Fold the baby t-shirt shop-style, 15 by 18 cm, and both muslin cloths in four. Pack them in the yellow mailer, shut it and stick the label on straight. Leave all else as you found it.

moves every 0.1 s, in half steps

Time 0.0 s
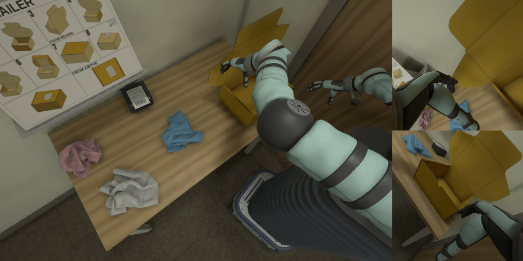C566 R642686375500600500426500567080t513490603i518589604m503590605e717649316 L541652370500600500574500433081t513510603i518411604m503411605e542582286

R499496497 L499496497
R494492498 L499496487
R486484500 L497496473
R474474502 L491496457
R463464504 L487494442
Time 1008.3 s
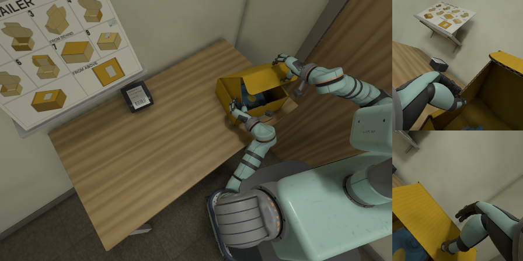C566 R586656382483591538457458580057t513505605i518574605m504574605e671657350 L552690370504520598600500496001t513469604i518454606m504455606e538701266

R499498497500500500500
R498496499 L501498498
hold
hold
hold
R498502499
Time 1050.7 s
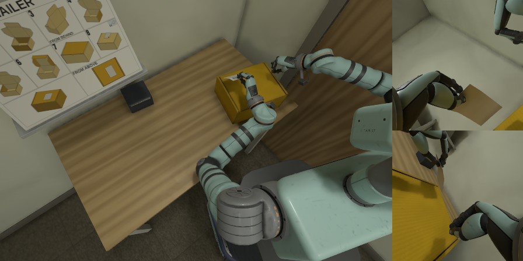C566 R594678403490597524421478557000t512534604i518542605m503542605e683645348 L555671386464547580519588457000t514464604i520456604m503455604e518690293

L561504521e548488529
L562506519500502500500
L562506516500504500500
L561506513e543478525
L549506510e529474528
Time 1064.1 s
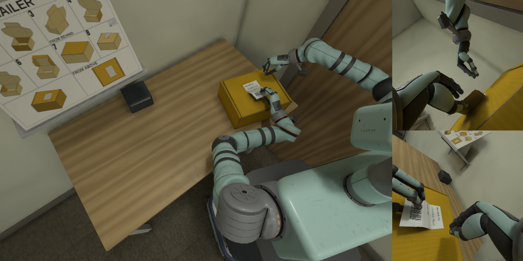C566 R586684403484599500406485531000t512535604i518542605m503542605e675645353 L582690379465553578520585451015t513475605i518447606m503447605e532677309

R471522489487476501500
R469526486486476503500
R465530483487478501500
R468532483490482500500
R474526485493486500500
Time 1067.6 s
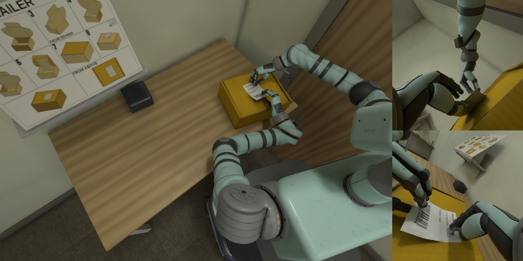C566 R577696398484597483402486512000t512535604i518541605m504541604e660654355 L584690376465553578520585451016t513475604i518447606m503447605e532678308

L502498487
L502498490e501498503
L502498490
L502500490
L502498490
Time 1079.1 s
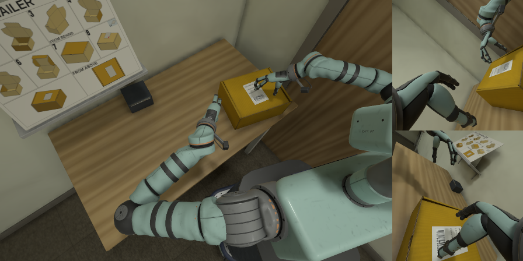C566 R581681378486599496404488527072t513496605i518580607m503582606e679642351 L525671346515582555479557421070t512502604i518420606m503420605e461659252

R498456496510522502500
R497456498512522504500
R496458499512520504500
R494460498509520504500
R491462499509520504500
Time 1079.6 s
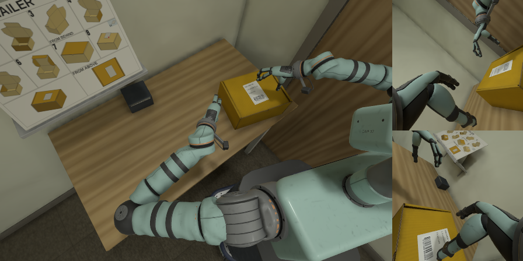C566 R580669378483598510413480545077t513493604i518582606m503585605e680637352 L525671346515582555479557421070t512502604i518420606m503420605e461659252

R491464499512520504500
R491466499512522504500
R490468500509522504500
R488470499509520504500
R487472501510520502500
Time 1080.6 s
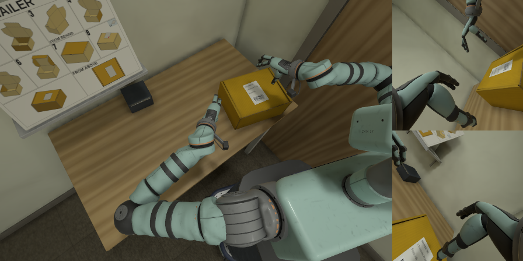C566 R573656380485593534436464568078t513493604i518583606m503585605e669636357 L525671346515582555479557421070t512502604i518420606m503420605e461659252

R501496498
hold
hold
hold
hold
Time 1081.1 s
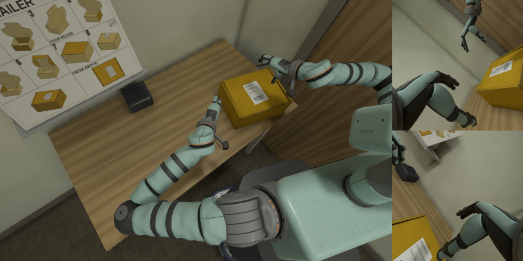C566 R573656380485593534436464568078t513493604i518583606m503585605e668636357 L525671346515582555479557421070t512502604i518420606m503420605e461659252

hold
hold
hold
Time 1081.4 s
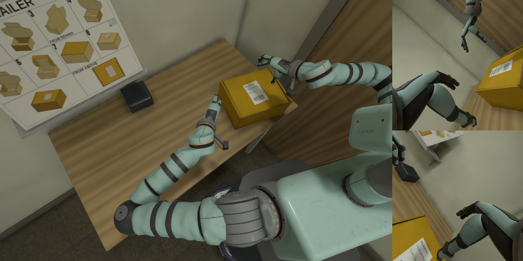C566 R573656380485593534436464568078t513493604i518583606m503585605e668636358 L525671346515582555479557421070t512502604i518420606m503420605e461659252

hold
hold
hold
hold
hold
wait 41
done
